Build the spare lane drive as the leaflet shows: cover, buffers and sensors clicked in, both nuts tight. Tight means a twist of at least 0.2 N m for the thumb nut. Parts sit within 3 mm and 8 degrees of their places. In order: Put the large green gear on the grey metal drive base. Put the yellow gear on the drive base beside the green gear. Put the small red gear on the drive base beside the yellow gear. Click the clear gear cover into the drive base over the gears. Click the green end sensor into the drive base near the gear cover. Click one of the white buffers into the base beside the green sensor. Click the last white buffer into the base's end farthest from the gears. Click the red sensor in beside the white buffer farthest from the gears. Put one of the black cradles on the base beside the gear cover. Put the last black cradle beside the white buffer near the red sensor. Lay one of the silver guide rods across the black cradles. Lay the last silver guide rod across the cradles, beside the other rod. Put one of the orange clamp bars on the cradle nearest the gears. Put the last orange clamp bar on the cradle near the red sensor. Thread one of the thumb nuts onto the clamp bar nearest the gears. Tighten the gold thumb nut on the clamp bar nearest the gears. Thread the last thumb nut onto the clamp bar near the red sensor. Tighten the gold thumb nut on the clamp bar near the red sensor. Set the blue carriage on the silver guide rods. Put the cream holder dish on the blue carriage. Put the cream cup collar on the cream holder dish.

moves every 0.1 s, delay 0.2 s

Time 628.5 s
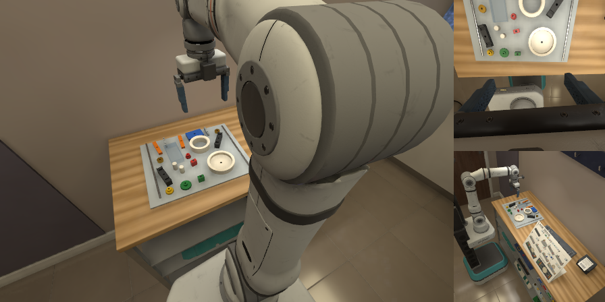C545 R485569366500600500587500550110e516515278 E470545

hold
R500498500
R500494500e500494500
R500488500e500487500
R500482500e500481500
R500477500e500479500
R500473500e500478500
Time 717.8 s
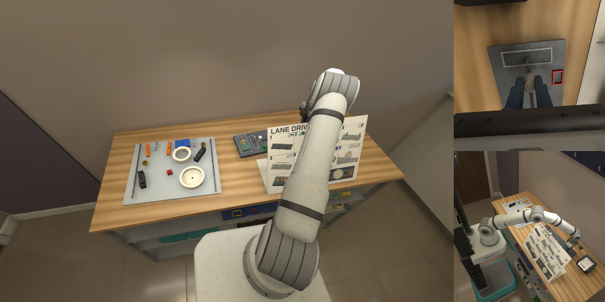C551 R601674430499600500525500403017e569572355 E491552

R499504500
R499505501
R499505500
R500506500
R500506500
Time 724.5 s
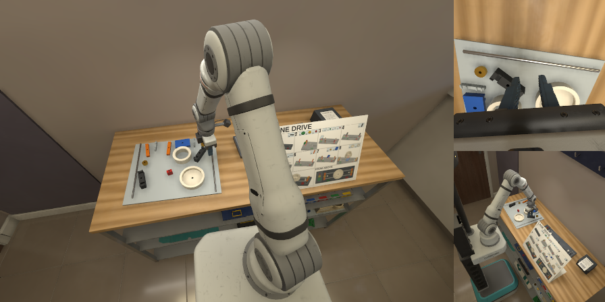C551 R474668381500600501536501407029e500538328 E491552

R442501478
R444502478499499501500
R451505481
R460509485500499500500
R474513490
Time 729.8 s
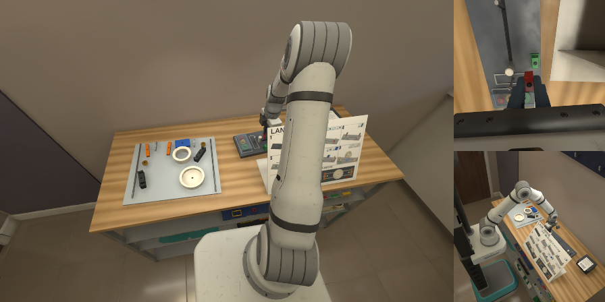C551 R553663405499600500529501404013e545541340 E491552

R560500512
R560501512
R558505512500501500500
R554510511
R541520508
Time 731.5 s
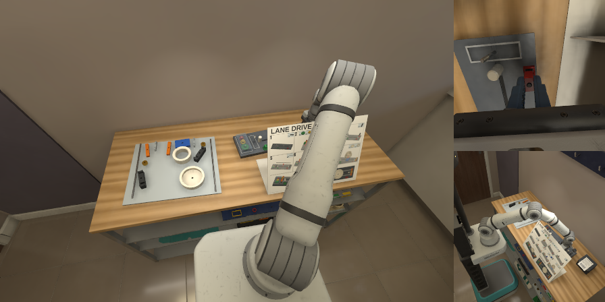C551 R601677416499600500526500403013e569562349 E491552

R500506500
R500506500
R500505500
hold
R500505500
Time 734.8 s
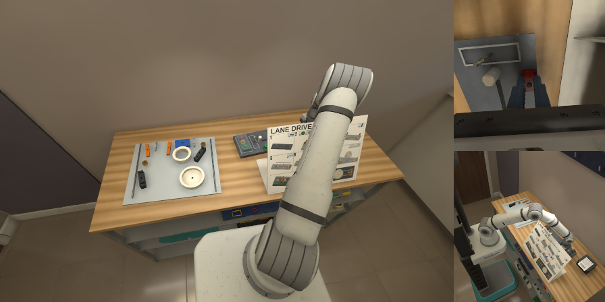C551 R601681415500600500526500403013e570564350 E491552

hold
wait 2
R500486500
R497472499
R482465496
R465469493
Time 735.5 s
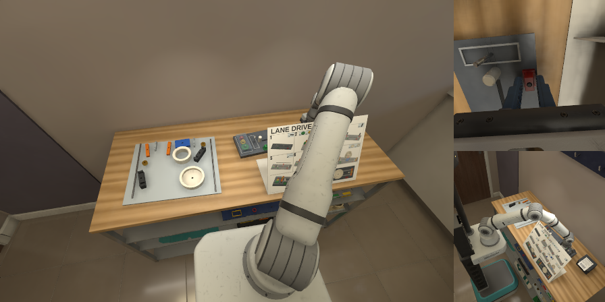C551 R601677415500600500526500403022e569561348 E491552

R450479490
R442491488500499500540
R438498487500499500540
R438500488500499501540
R438501487500499501540
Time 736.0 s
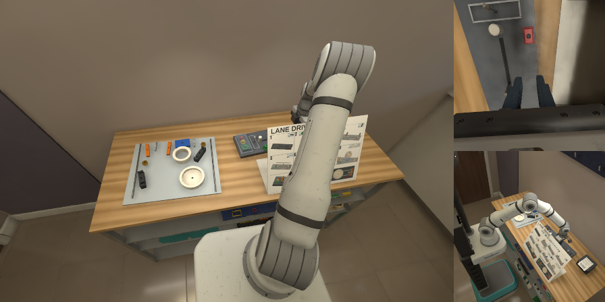C551 R578667411501600501527501404025e554547343 E491552

R438501486499499501540
R438501486499499500540
R439501485500498500540
R439501484500498501533
R439500483500499501500
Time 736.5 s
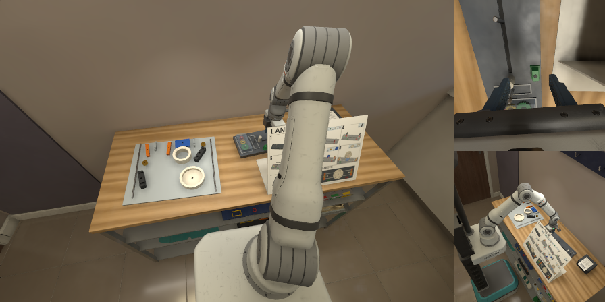C551 R546667404501600500528500404070e538541340 E491552

R439500482500499501500
R439501481
R440500481500498500500
R440500481
R440500480500498501500
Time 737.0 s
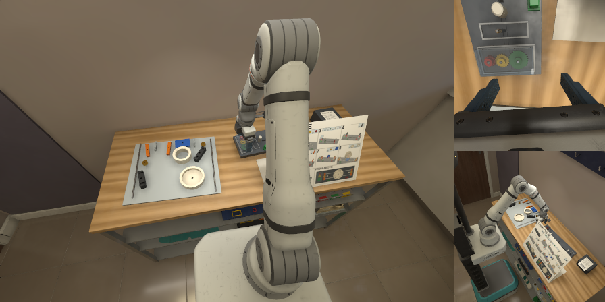C551 R514668394500600501531500405099e521537335 E491552

R440501479
R440501479500499501500
R440501480
R440500480500498500500
R441500480
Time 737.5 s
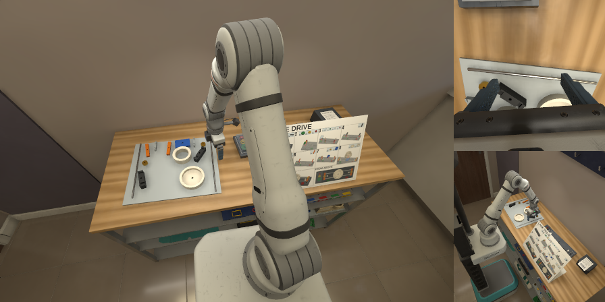C551 R482668384500600501533501406099e504537330 E491552

R440500479
R440500479499499501500
R440501480
R441501480500499501500
R440501480500499501500
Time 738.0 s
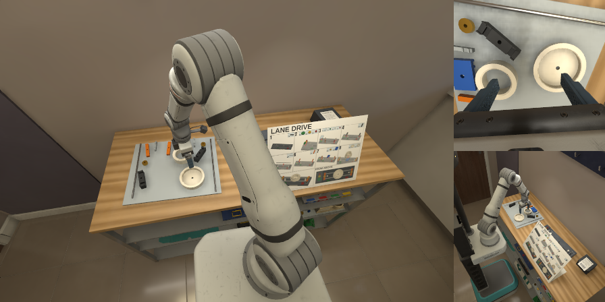C551 R451668373500600500535500406099e488541324 E491552

R440500479500498501500
R441501480
R444502480
R451505483
R459509486
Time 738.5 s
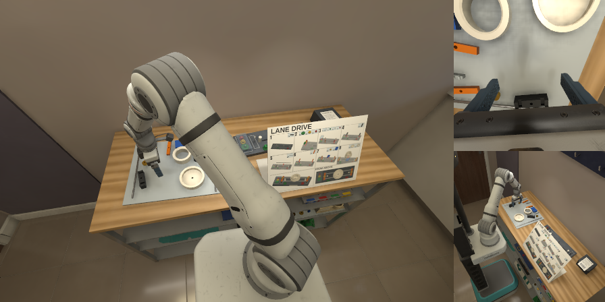C551 R420669362500600500537500407099e472549318 E491552

R473513491
R486514495
R495509498
hold
hold
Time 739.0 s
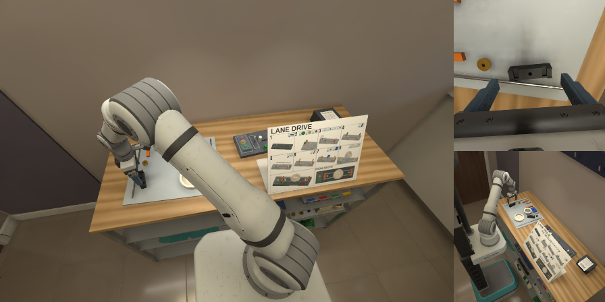C551 R405674356500600500537500407099e464556316 E491552

hold
hold
R500508500500499500500
R500516500
R501521499
R501521499
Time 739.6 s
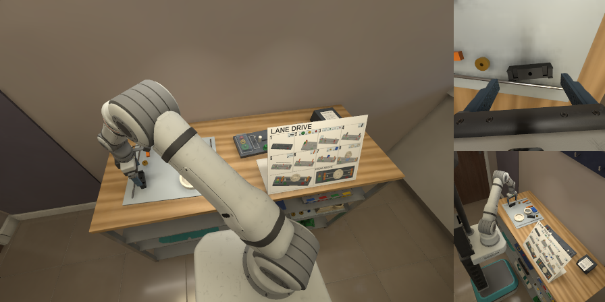C551 R404677356499600500538500408099e463558317 E491552

R500517500
R500512500
R500506500
hold
hold
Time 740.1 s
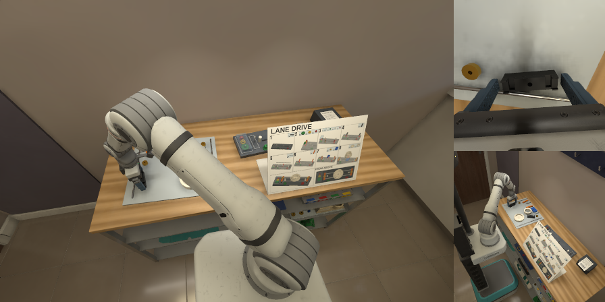C551 R405685356500600500538500408099e461563319 E491552

R500500500500500500473
hold
hold
R500499500
hold
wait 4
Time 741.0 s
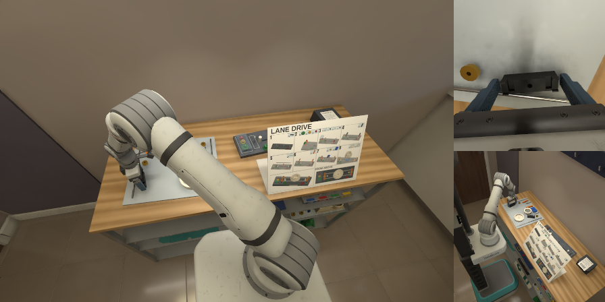C551 R404685356499600500538500408087e460563319 E491552

hold
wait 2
R500488500
R501475500
R507460503
R517455506500501500500
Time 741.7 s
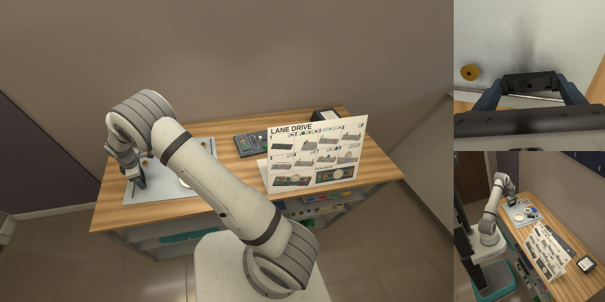C551 R405682356499600500538500408084e462560318 E491552

R532461513
R545473519500501499500
R553487523500502499500
R555495524
R557499523500502500500
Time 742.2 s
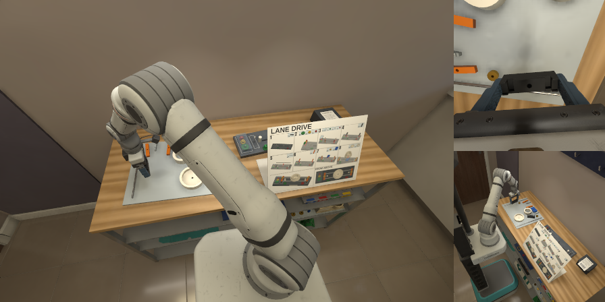C551 R419664363499600501537501407084e476545318 E491552

R557499523500502500500
R557500523500502499500
R556500524500502499500
R556500524
R557499524500502500500
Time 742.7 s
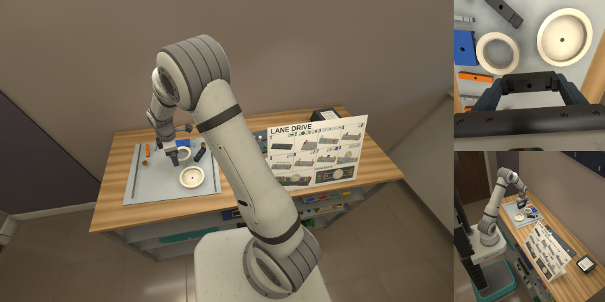C551 R449664375499600500534500406084e491539324 E491552

R557499523500502500500
R557500523500502499500
R556500524500502499500
R556500524500502499500
R556500524500502500500
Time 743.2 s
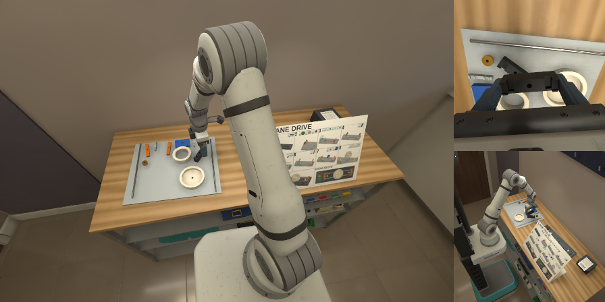C551 R479664388499600500530500405084e507537331 E491552

R557500524500502500500
R557499524
R556499523501501499500
R555500523501501499500
R553500522500501499500
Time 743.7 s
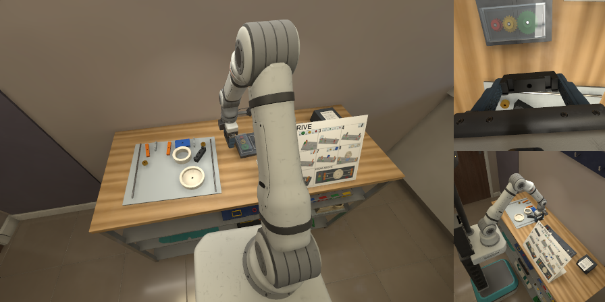C551 R508664400499600500527500404084e522539337 E491552

R547501520500501500500
R539502516
R528504511
R518505508
R509504504
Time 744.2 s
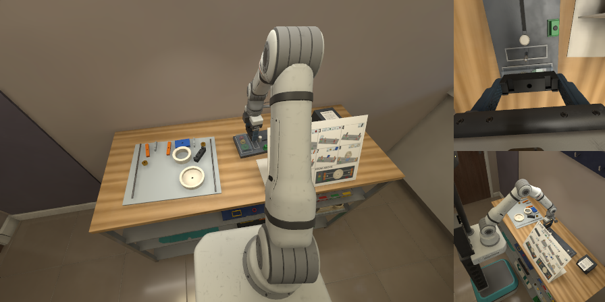C551 R532665411499600500526501403084e533543343 E491552

hold
hold
hold
hold
hold
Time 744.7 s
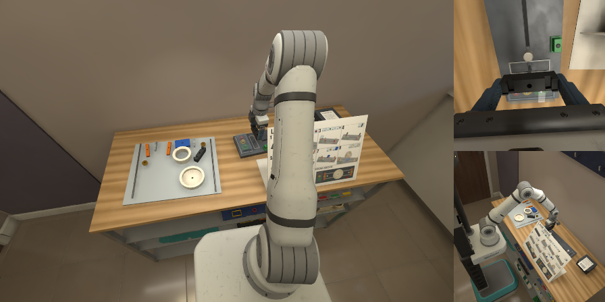C551 R536666412499600501526501403084e534544344 E491552

R499501500
R499503500500500499500
R499505499
R500506499
R500506500
R500505500
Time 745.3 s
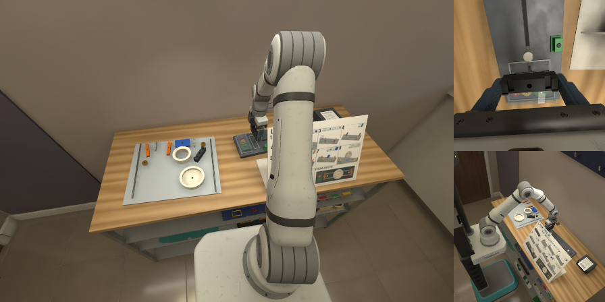C551 R536668412500600500526500403084e534545345 E491552

R500505500
R500506499
R500506500
R500505500
R500505500
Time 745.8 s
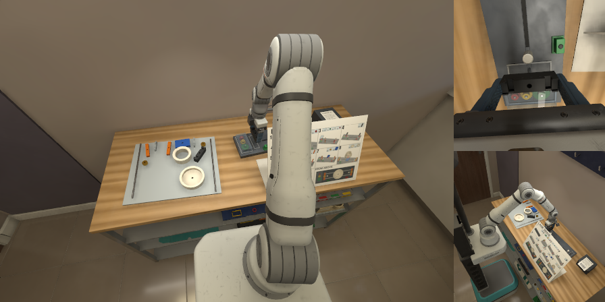C551 R536671412500600500526500403084e534547346 E491552

R500505499
R500506500
R500506500
R500506500
R500505499
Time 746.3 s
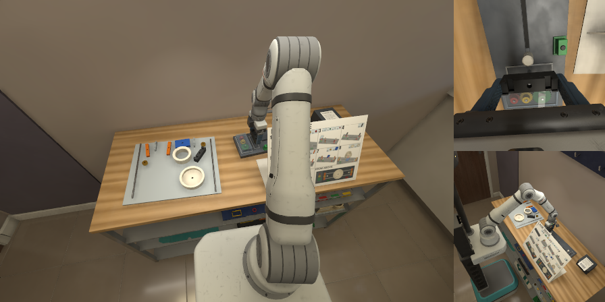C551 R536674412500600501526500403084e534549348 E491552

R500505500
R500505500
R500505500
R500506500
R500506500
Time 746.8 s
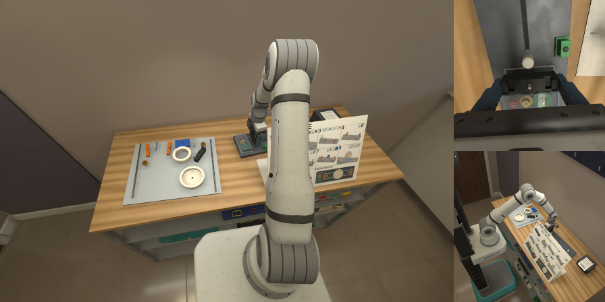C551 R536677412500600501526500403084e534550349 E491552

R500506500
R500505499
R500505499
R500505500
R500505500
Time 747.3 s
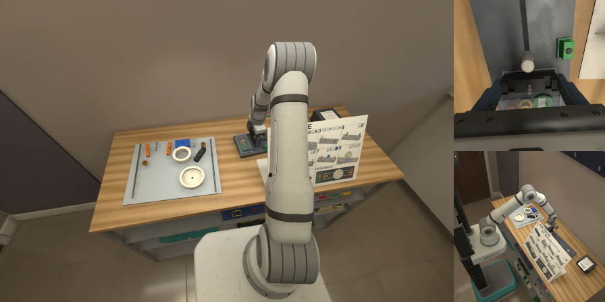C551 R536681412500600501526500403084e534552350 E491552

R500503500
hold
hold
R500501500500500500510
R500501500500500500508
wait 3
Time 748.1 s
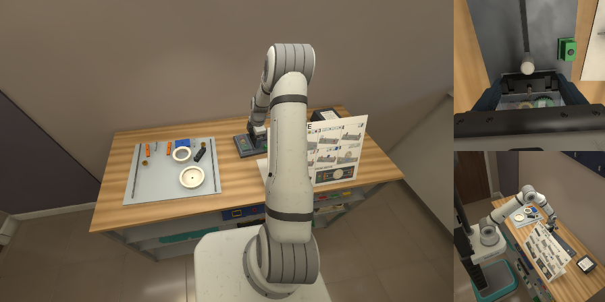C551 R536682412500600501526501403084e534553351 E491552

hold
hold
hold
R500487500
R497475499
R486465496500497500500
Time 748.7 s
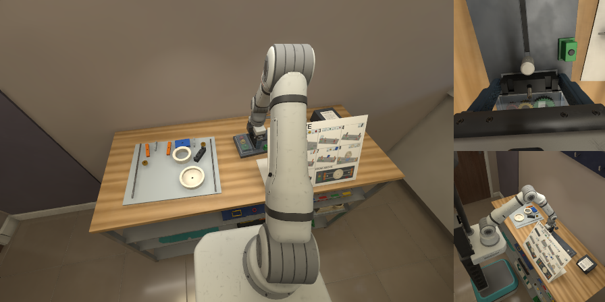C551 R536682412500600501526500403092e534552350 E491552

R471465493500493500500
R455475491500486500500
R445489488500479500460
R441498487499474500460
R440501487499472500460
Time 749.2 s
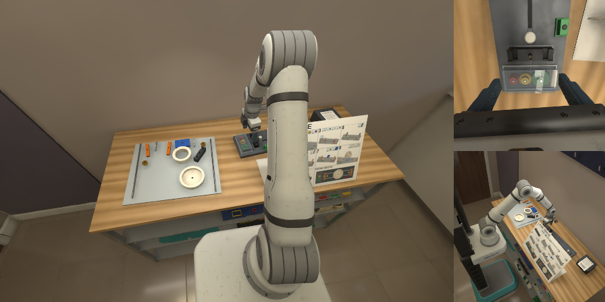C551 R522667409500600501540501408092e525543342 E491552

R440502486500471500500
R440502486500471501460
R441503487500474501464
R444504488500478500500
R451507489500484500500
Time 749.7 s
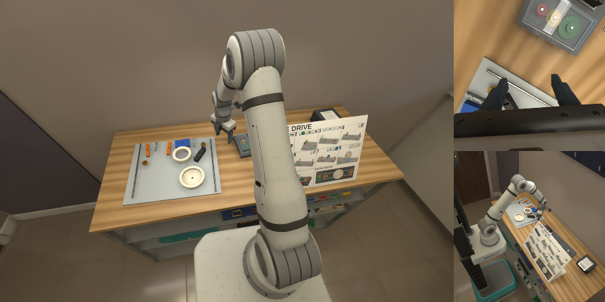C551 R490668402500600501580500439060e509544339 E491552

R460510491500490501500
R475513494500495501500
R486514497
R494509499
hold
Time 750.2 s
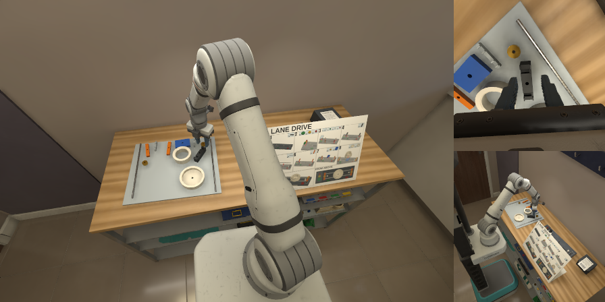C551 R470673397500600501591500458037e498548339 E491552

hold
R501499500
hold
hold
R500507500
